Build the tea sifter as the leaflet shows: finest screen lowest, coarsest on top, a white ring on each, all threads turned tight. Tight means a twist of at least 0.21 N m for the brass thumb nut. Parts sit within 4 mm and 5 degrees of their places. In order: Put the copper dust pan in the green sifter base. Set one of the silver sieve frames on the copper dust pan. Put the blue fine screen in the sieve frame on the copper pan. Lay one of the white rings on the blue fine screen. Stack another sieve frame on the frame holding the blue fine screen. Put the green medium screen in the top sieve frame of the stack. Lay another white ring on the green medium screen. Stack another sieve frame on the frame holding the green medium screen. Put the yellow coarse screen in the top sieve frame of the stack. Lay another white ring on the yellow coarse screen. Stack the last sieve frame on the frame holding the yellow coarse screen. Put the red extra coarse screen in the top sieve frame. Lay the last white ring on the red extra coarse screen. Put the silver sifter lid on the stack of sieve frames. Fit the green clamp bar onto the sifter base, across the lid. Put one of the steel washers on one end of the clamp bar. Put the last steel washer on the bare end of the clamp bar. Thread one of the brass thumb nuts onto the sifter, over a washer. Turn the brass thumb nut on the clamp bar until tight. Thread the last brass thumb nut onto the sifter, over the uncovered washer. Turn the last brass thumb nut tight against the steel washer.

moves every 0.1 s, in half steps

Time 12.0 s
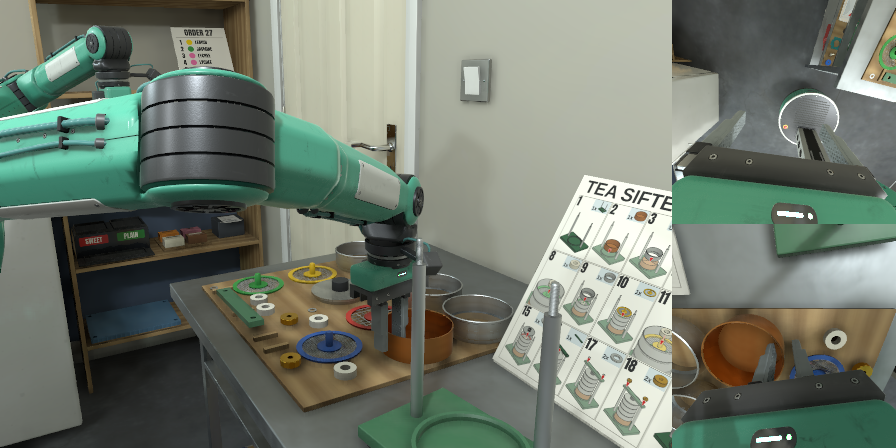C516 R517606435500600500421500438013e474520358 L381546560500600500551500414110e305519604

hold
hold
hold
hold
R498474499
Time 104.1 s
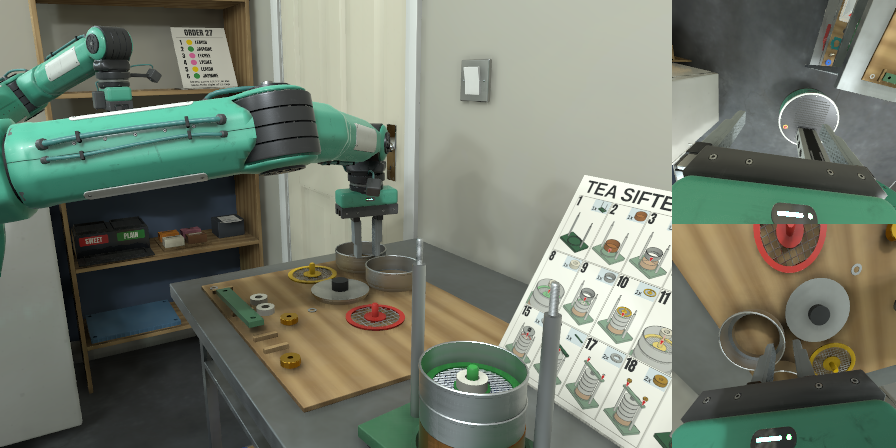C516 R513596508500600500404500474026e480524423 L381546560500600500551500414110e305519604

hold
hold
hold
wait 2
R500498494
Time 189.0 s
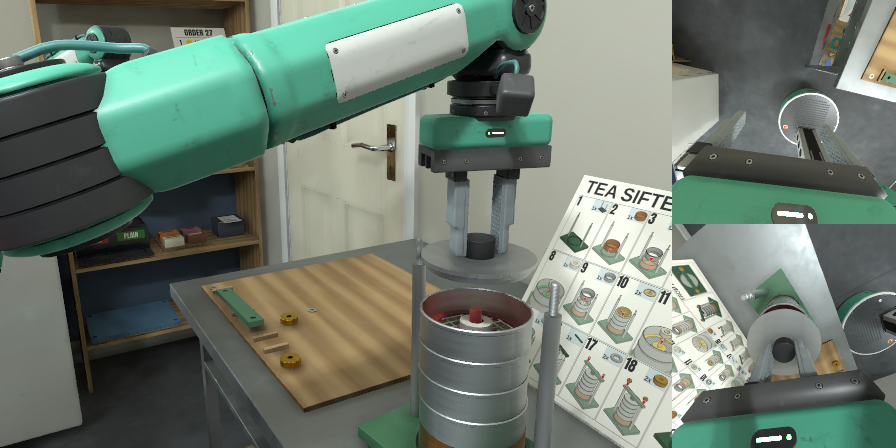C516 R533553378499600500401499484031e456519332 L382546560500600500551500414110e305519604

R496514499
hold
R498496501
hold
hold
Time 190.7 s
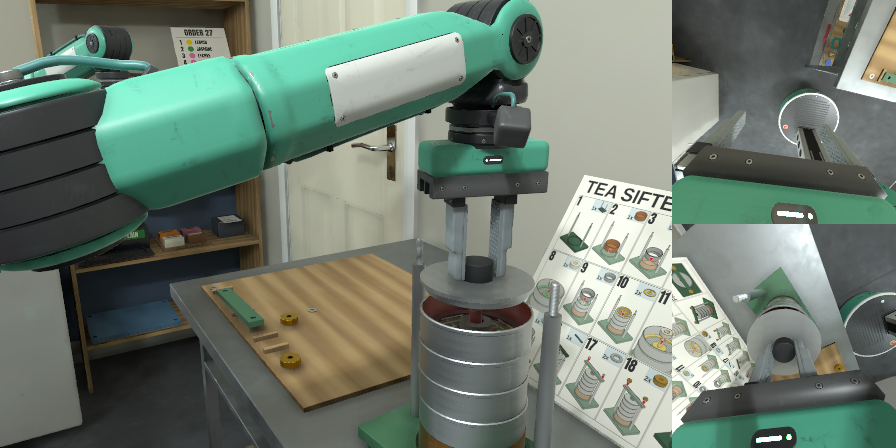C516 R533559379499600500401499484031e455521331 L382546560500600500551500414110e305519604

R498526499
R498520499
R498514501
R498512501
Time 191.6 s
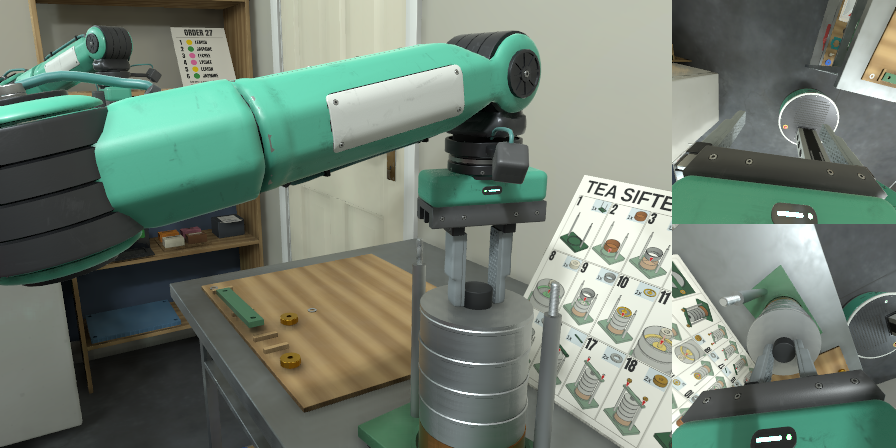C516 R533565379500600500401500484030e455523330 L382546560500600500551500414110e305519604

hold
hold
hold
R498486501
R498464501
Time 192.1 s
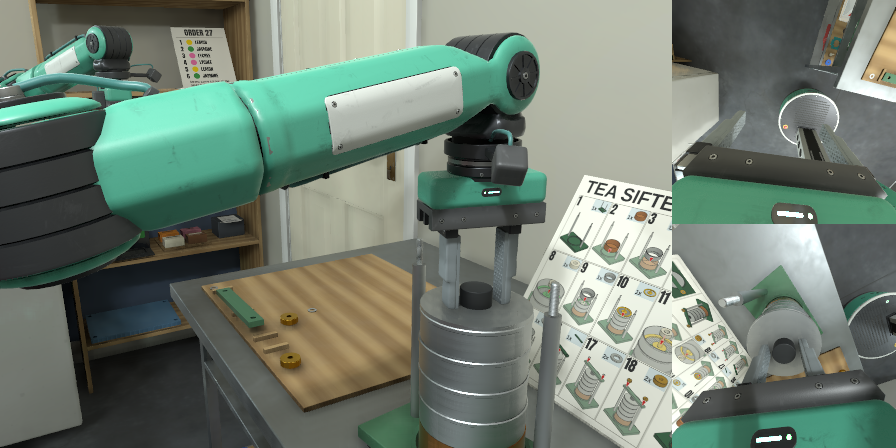C516 R533564379500600500401500484043e455523330 L382546560500600500551500414110e305519604

R492436506
R483414514500498500500e510472515
R473420527498482499500e508470515
R462446543498456499500e507476512
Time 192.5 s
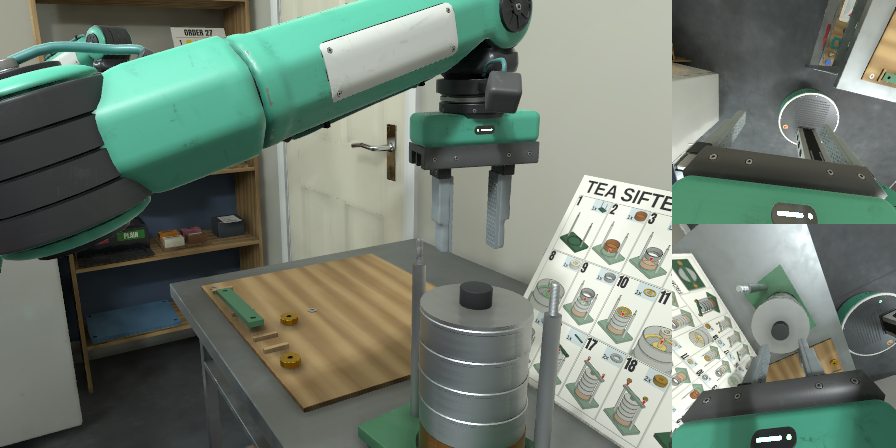C516 R530549382500600500402501479043e455518332 L382546560500600500551500414110e305519604

R451474559500436500500
R444490569500430500500
R442498570500432500500
R438502573499432502500
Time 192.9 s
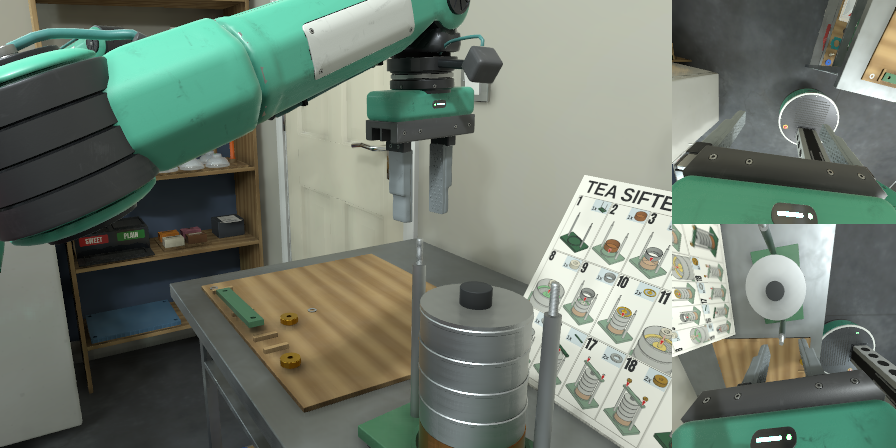C516 R520546396501600500424500435043e456517333 L382546560500600500551500414110e305519604

R441508572500432500500
R441514572500432500500
R442520570500432500500e513490519
R443526571500432500500
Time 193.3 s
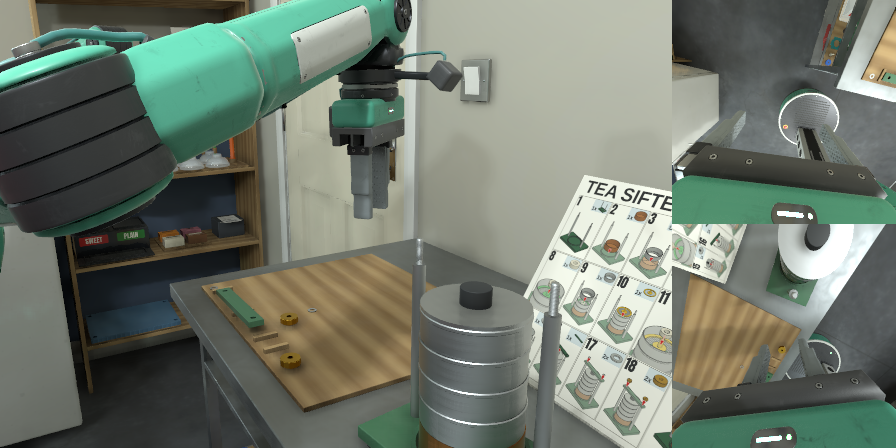C516 R508550411500600500465500406043e458516335 L382546560500600500551500414110e305519604

R443530571500432500500
R444536569500430500500
R445536567500432500500
R445536567500432500500e521490533
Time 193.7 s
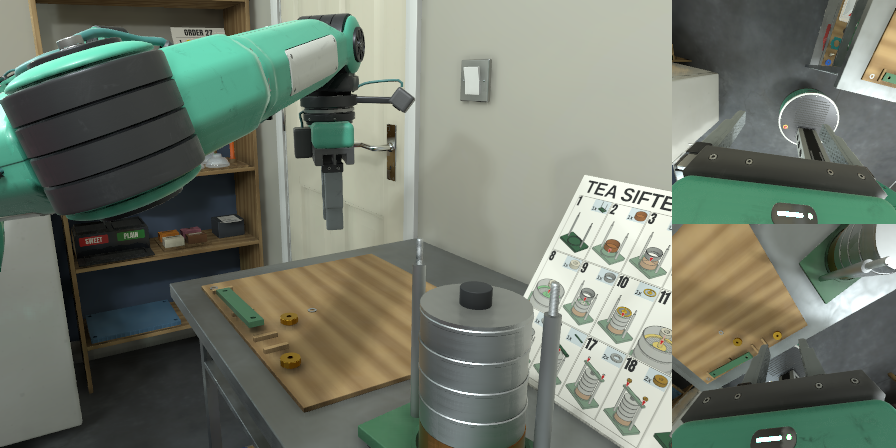C516 R496557426501600499516499401043e462515341 L382546560500600500551500414110e305519604

R445536565500432500500
R444538569500430500500
R445538567499432502500
R445538567501432502500
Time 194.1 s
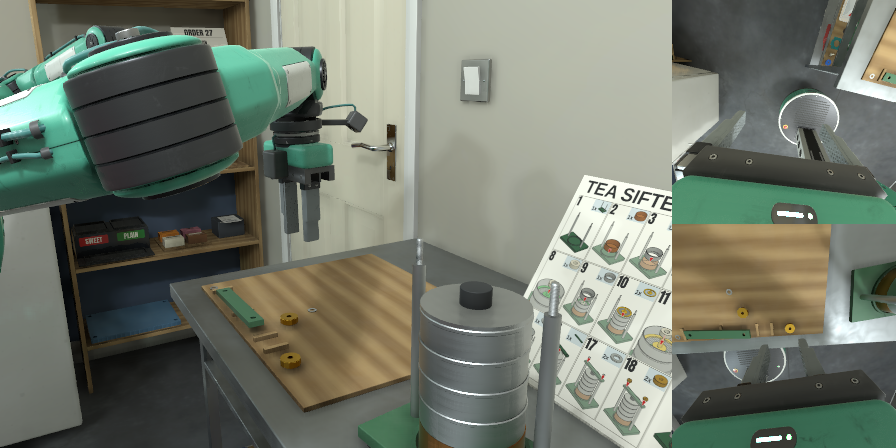C516 R485565441500600499562499421043e468514350 L381546560500600500551500414110e305519604

R445536567502432501500
R445536567500432500500e529496563
R445536567500432500500e528494567
R445538567500434500500
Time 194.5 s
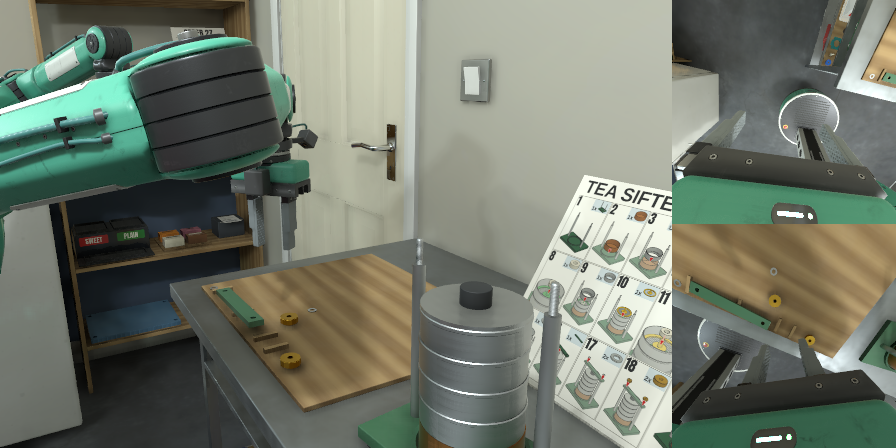C516 R473574455500600499592500462043e474514363 L381546560500600500551500414110e305519604

R445538567502432501500
R445538567502432501500
R447536566500434500500
R448536564500434500500
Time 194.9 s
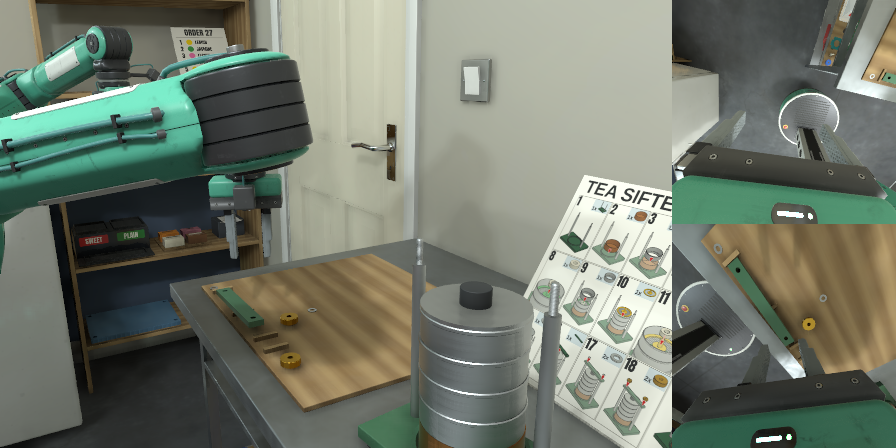C516 R462582470500600499599500511043e480516380 L381546560500600500551500414110e305519604

R454538555502442501500e512510572
R465542540502456501500e508514557
R479538523500474500500
R489534509500488500500
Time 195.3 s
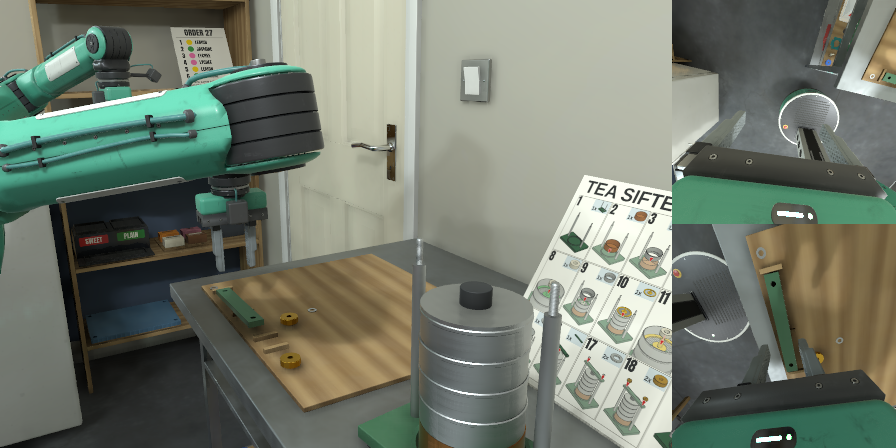C516 R454591479500600499590500543043e482519392 L381546560500600500551500414110e305519604

R498522501
R501510498
hold
R499498498
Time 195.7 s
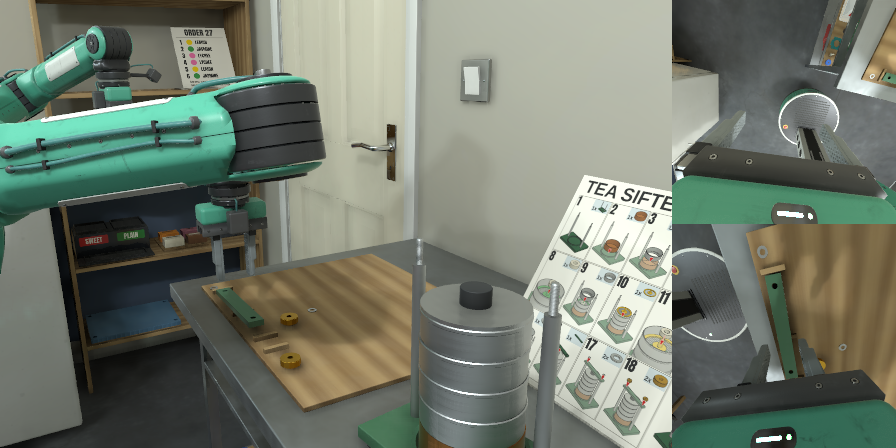C516 R454594480500600500590500544043e482521393 L381546560500600500551500414110e305519604

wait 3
R501498496
hold
R501500496
hold
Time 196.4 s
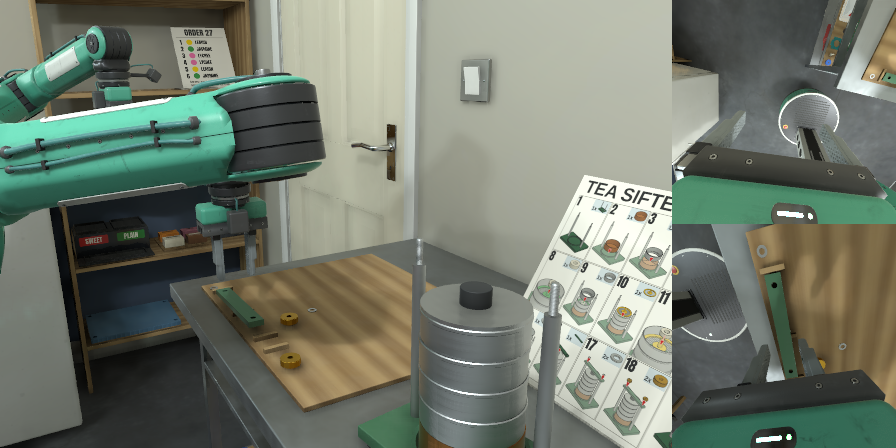C516 R455594479500600500590500544043e482521393 L381546560500600500551500414110e305519604

hold
R499498498
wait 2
R498514499499500498500
R498530501495500496500
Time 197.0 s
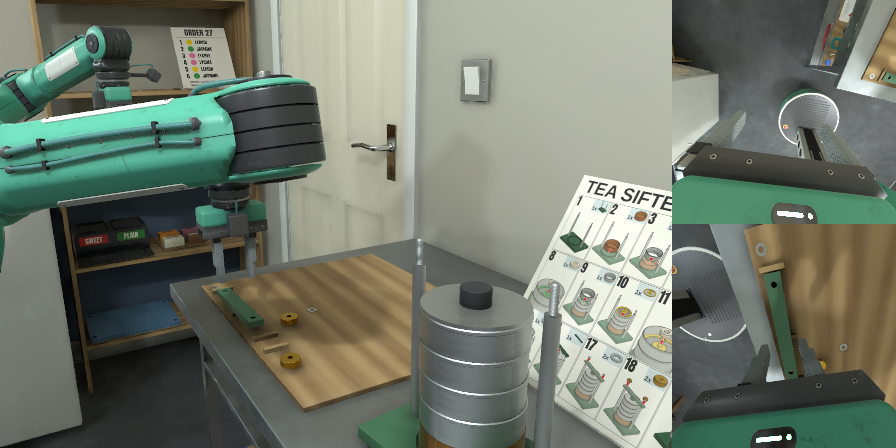C516 R454596479501600499590500544043e482521393 L381546560500600500551500414110e305519604

R495542503493500496500
R495546503493500496500
R496540501
R498530499496500499500
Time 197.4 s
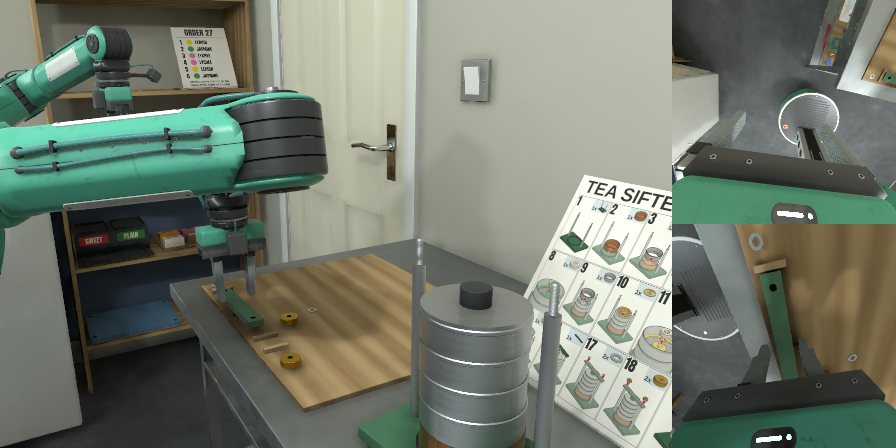C516 R454605480503600494590500545043e483525399 L381546560500600500551500414110e305519604

R499524498498500499500
R501520498
hold
hold
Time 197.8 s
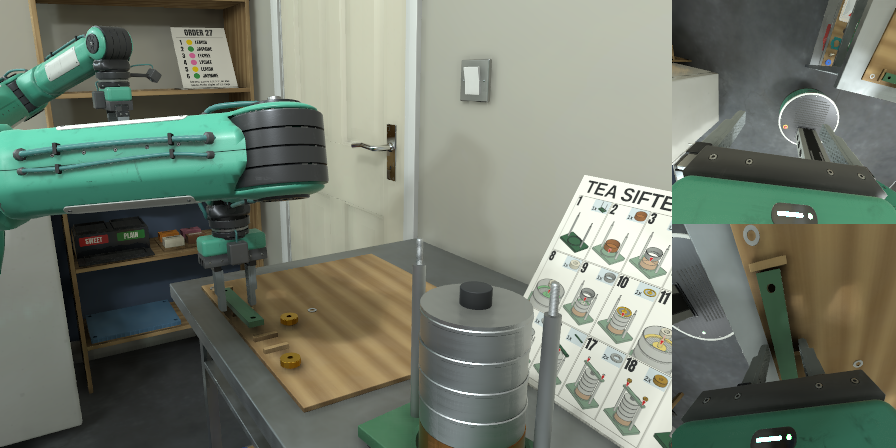C516 R454608480503600494589500545043e483528400 L381546560500600500551500414110e305519604

R499498498
R499498498500500500460
R499500498500500500460
R499500498500500500460
R499498498500500500475
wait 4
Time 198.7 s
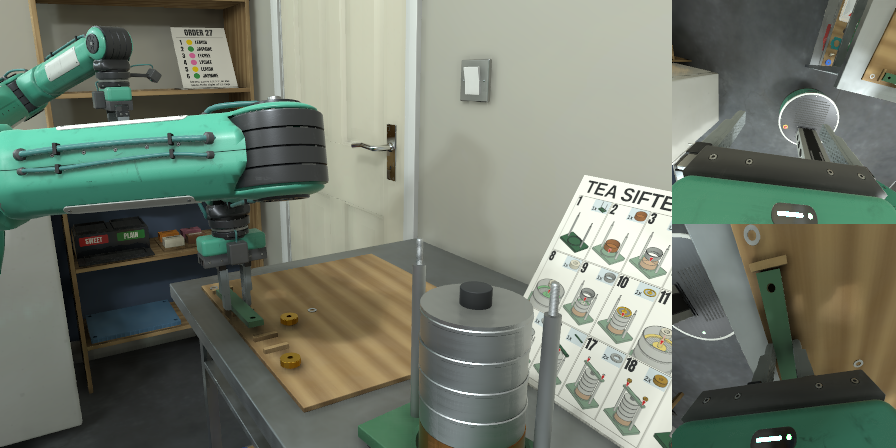C516 R454608480503600493590500545025e483528400 L381546560500600500551500414110e305519604

R499476498
R501448496
R507420490e495456482
R515404477e493444460
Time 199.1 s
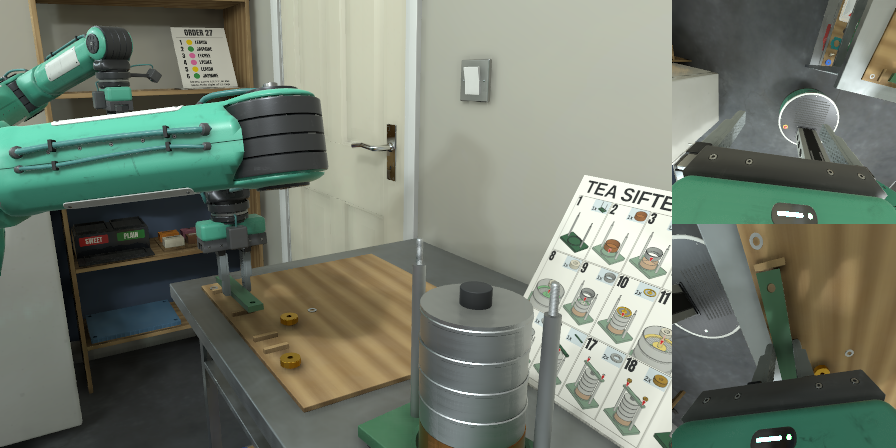C516 R455599480503600493590500545025e483523398 L381546560500600500551500414110e305519604

R533406460502498501500
R549420441502496501500
R560430432502496501500
R563436429502498501500
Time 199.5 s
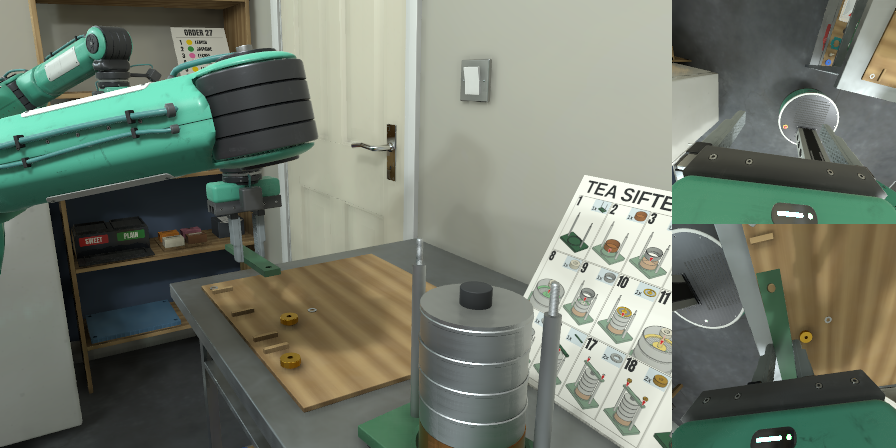C516 R464581469503600495589500547025e480515381 L381546560500600500551500414110e305519604

R563438429502498501500
R562438427501496502500e474490419
R562436427502496501500e472492425
R561438428502498501500e472496431
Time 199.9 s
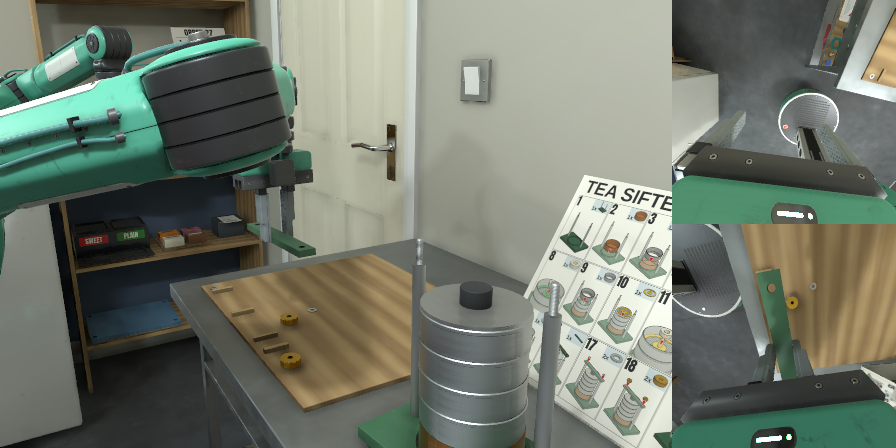C516 R477568454502600497587500549025e474514362 L381546560500600500551500414110e305519604

R563438429502498501500e473498442
R563436429502496501500e474498448
R561438428e476500455
R561438428502498501500e478498462
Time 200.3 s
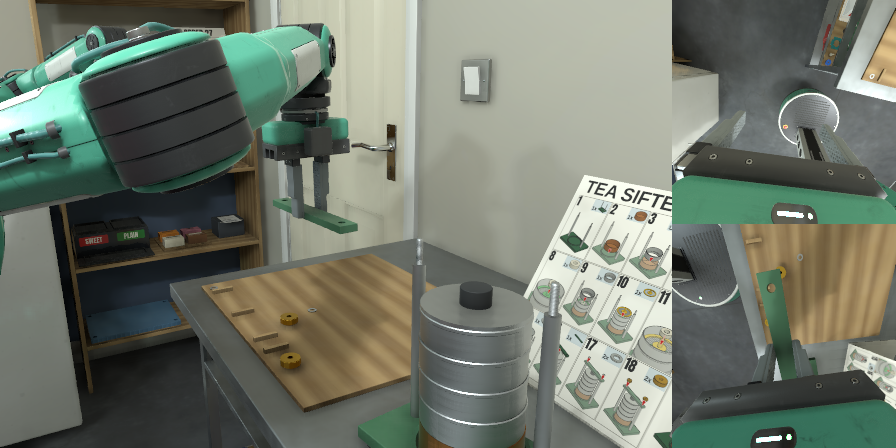C516 R491556439501600499586500550025e468514350 L381546560500600500551500414110e305519604

R563444427502496501500
R567452424
R570464421500498500500
R573476417500496500500
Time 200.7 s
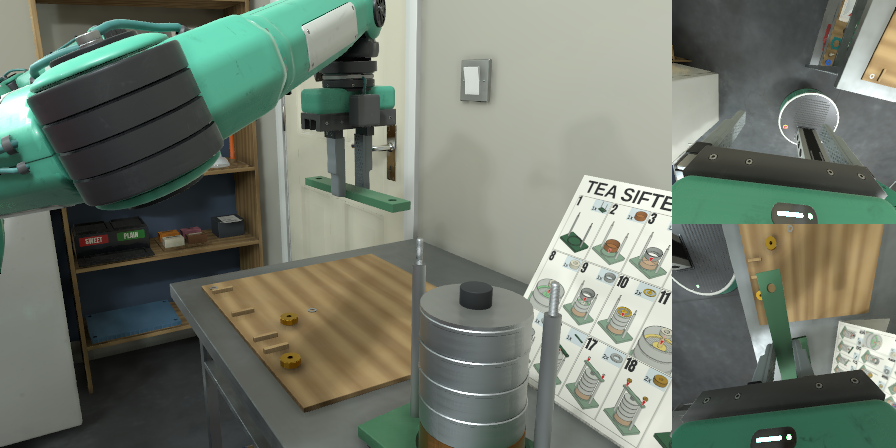C516 R505546422500600500585500552025e464515343 L382546560500600500551500414110e305519604

R573488415
R573494417498498499500e491504487
R573496417498498499500e494500492
R575498418499496498500e497504495
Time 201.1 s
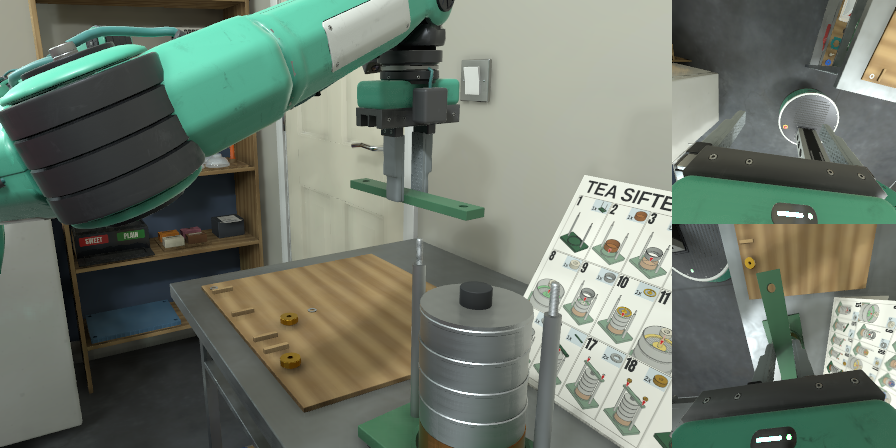C516 R521544404499600500584501554025e461516339 L382546560500600500551500414110e305519604

R572498419e500500500
R568498424499498498500
R559498436499498498500
R544500450
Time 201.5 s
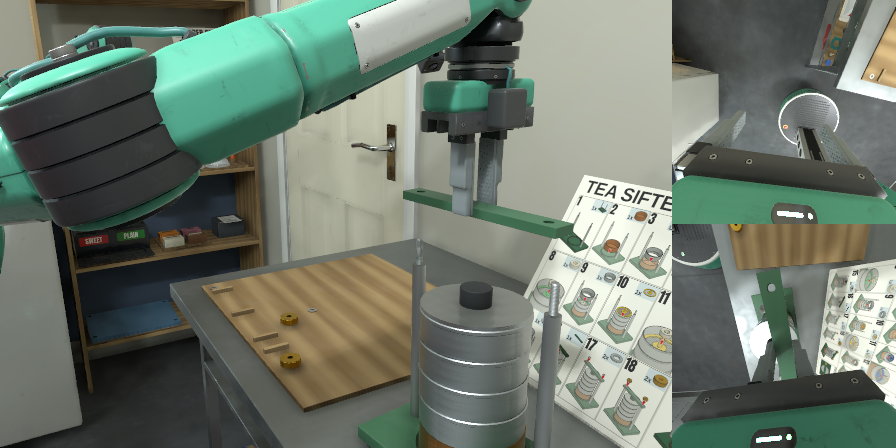C516 R536544388500600500583500556025e462517339 L382546560500600500551500414110e305519604

R525506472498498499500
R512514489
R502516499
R498512499
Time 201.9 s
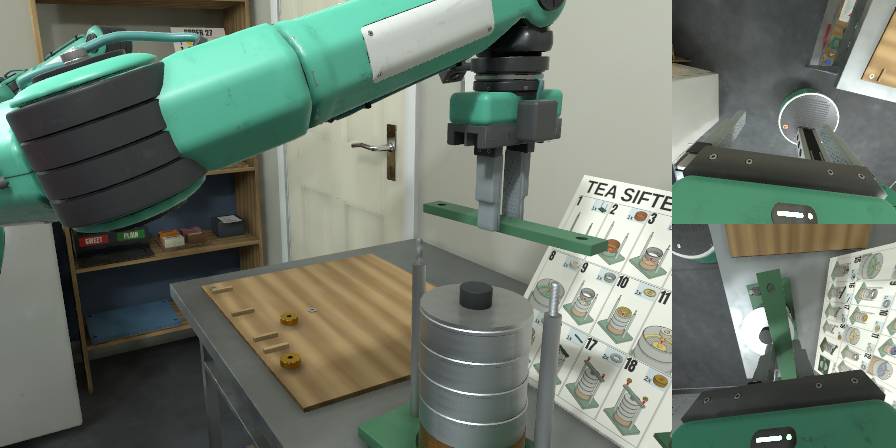C516 R540547384500600500582500557025e462517340 L382546560500600500551500414110e305519604

hold
hold
hold
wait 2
R497496503
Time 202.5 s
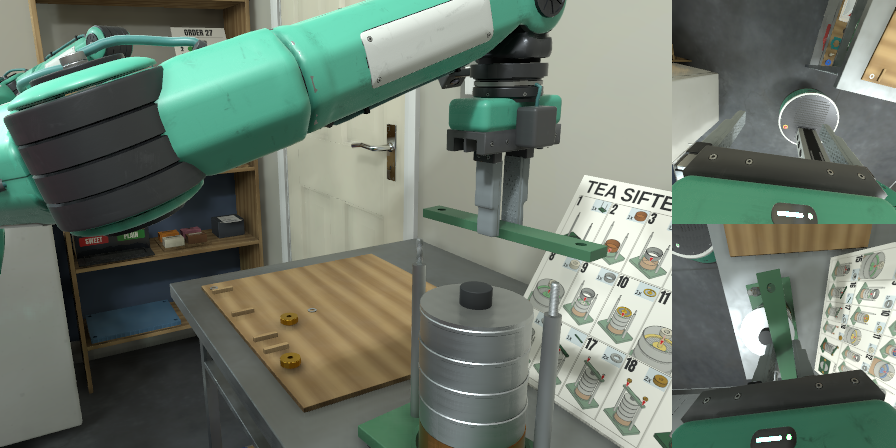C516 R540548384500600500582500557025e462518339 L382546560500600500551500414110e305519604

hold
R495496503
hold
hold
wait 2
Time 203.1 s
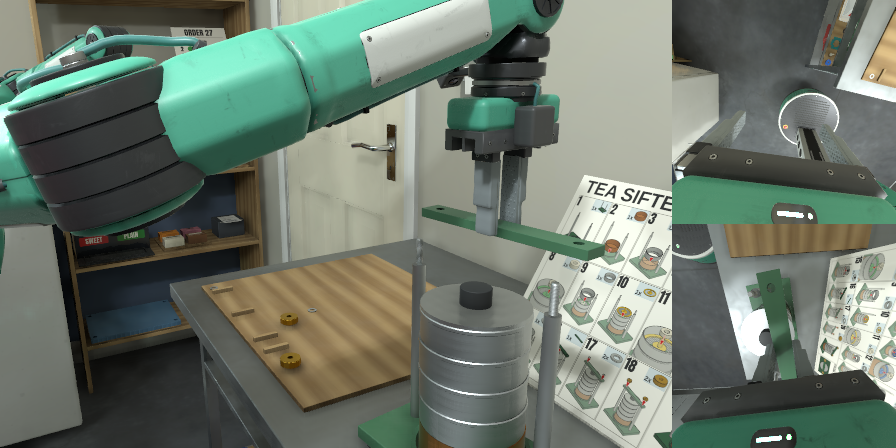C516 R539548384500600500582500557025e462518339 L382546560500600500551500414110e305519604

hold
R486502492
R472508481
R468512476
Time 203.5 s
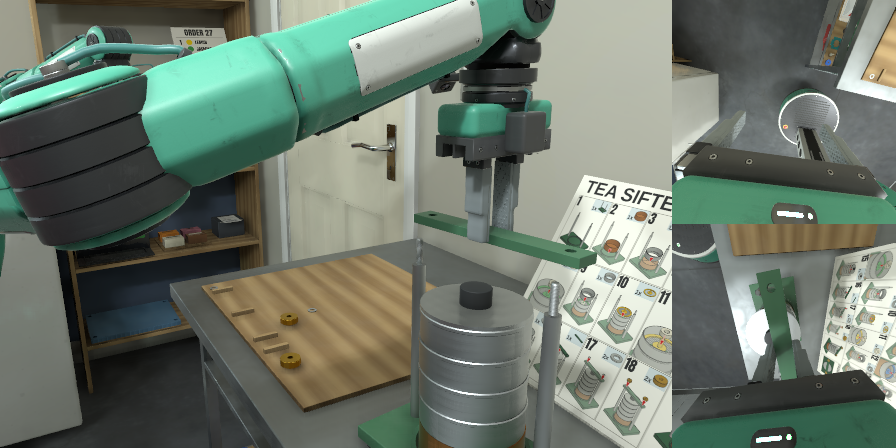C516 R536550382500600499582500557025e460519337 L382546560500600500551500414110e305519604

R469510476
R479510485
R488510492
R494508498
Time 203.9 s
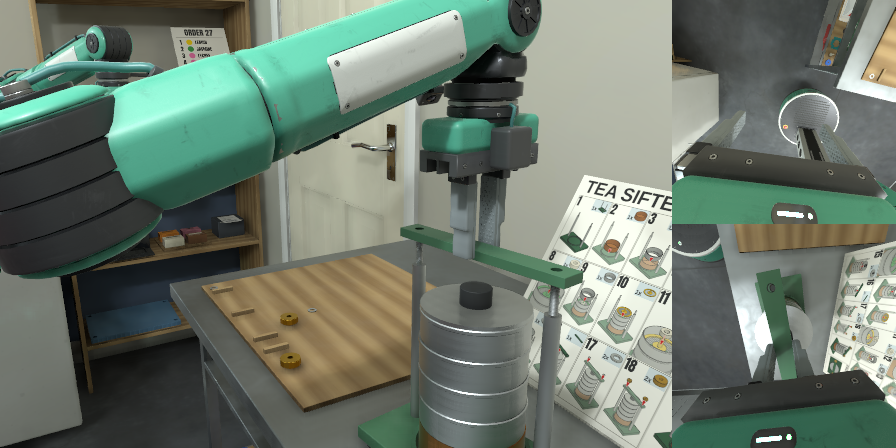C516 R533553379500600500582500557025e457522332 L382546560500600500551500414110e305519604

R496506499
R498504501
R498502499
hold
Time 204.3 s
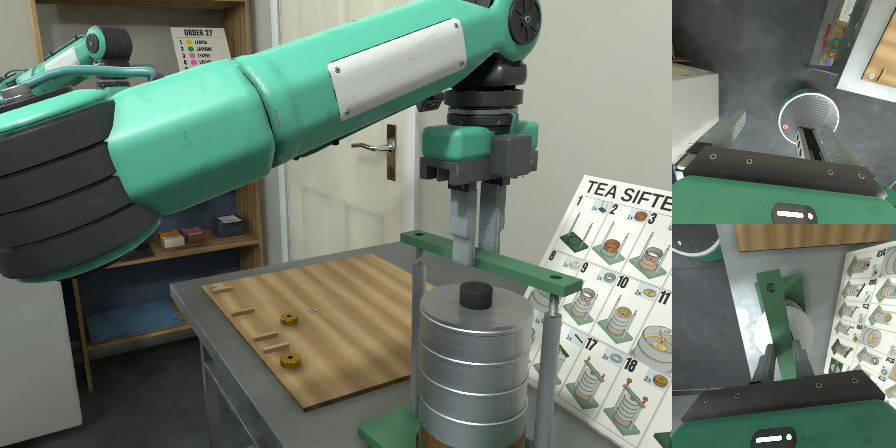C516 R533554379500600500582500557025e457522332 L382546560500600500551500414110e305519604

hold
hold
R496500501
R496504501
R498506501
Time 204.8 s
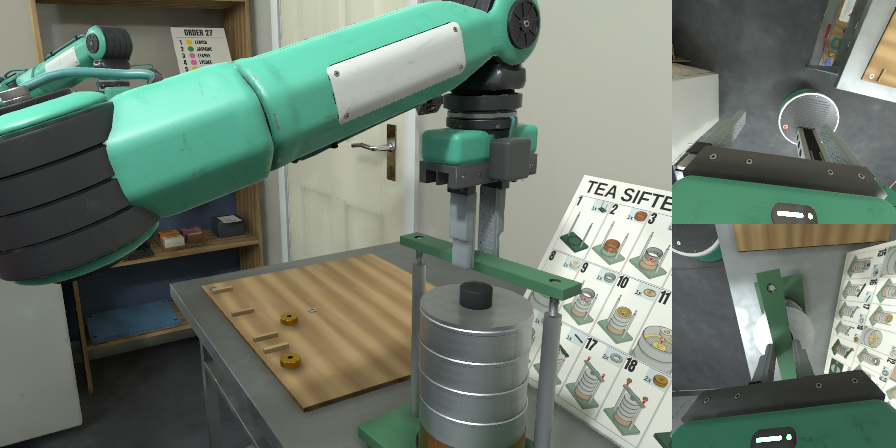C516 R533555379500600500582500557025e456523331 L382546560500600500551500414110e305519604

R498506499
R498508499
R496508499
R496508501
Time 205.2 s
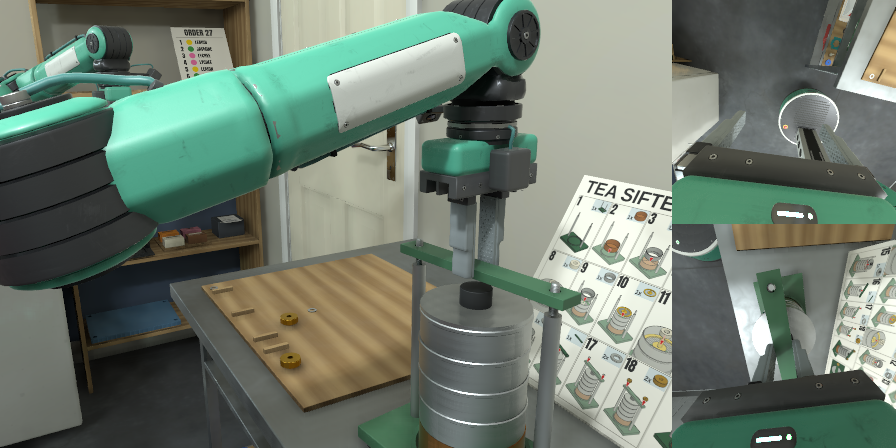C516 R533557379500600500582500557025e456523331 L382546560500600500551500414110e305519604

R498506501
R498508499
R498508499
R498508499
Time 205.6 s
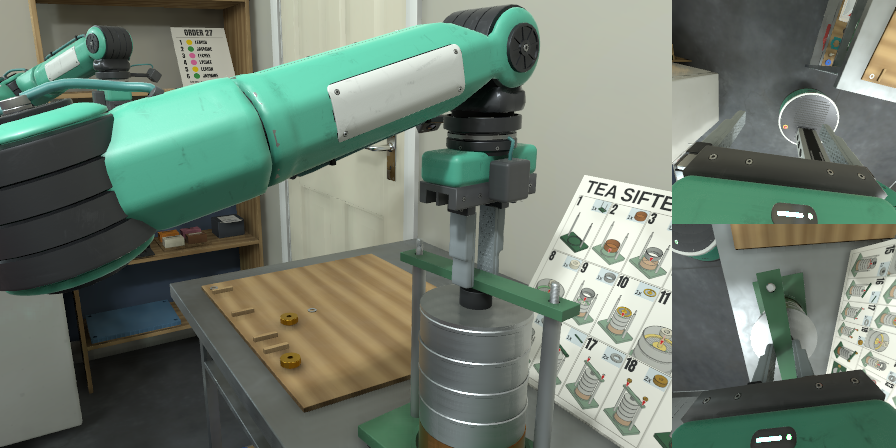C516 R533560379500600500582500557025e456524331 L382546560500600500551500414110e305519604

R498506501
R496504501
hold
hold
R498498499
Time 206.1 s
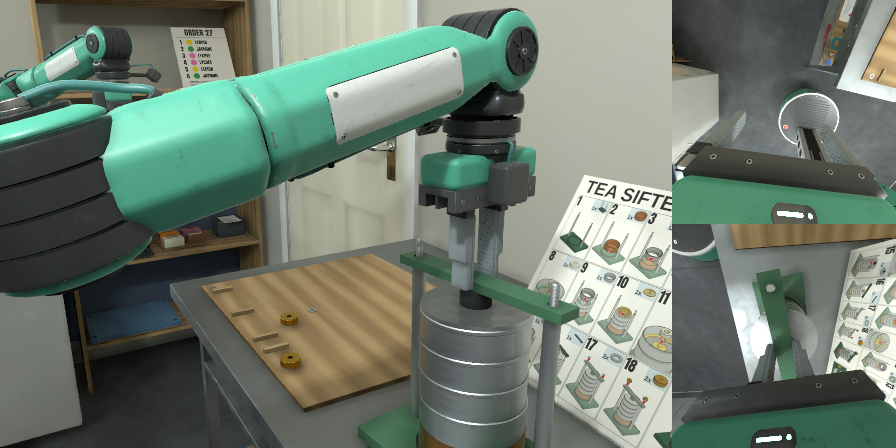C516 R533560379500600500582500557025e456524331 L382546560500600500551500414110e305519604

hold
hold
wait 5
R498496499500500500515
R498498499
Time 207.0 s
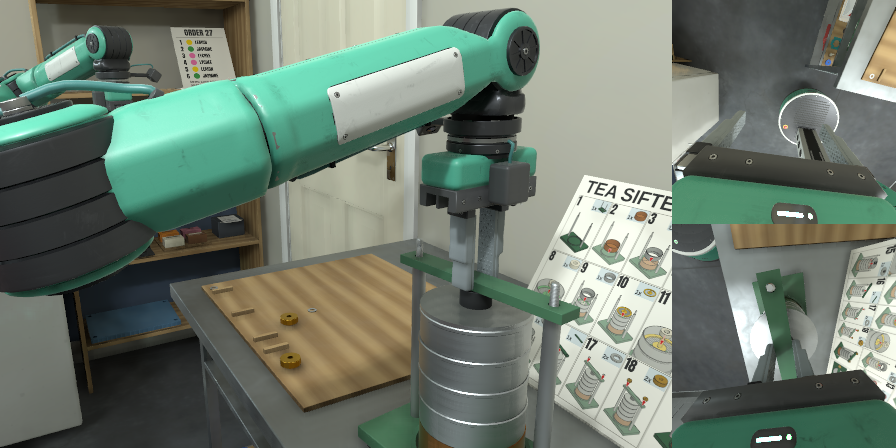C516 R533560379500600500582500557031e456524331 L382546560500600500551500414110e305519604

hold
hold
hold
R496484501
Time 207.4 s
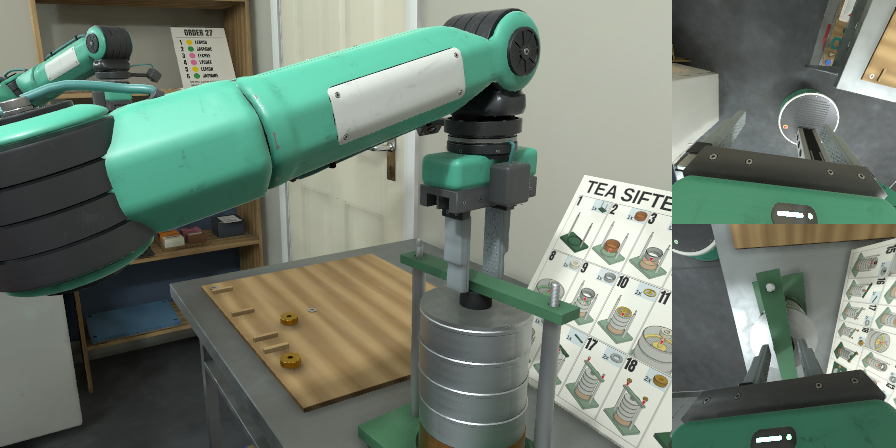C516 R533560379500600500582501557040e456524331 L382546560500600500551500414110e305519604

R495464503
R488444519501506498500
R476432545501516498488
R464442573500528500500
